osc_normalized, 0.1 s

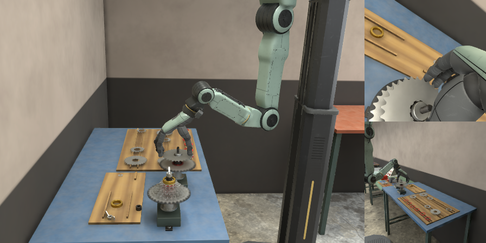R 443 193 153, -10 0 -99, 99 -2 -10, 96, tips 20 -1 149, 28 114 150, 5 114 150, -16 115 145. Base. Camera 297 1452 678, 9 -95 -30, -99 -10 2

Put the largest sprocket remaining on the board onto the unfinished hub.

[0.000, 0.000, 0.000, 0.002, -0.002, -0.050, -0.61, 0.000, 0.000, 0.000, 0.000, 0.000, 0.000, 0.000, 0.000, 0.000, 0.000, 0.000, 0.000, 0.000, 0.000, 0.000]
